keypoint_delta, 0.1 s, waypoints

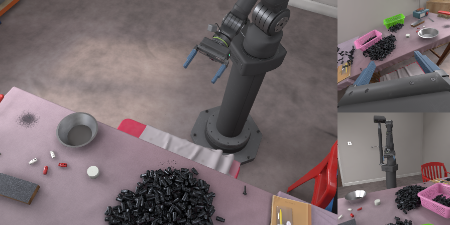R 128 830 745, -55 37 -75, -80 1 60, 110. Camera 1084, 2 83 56, 100 -2 0

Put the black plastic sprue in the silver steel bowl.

R502502480521516505511516491
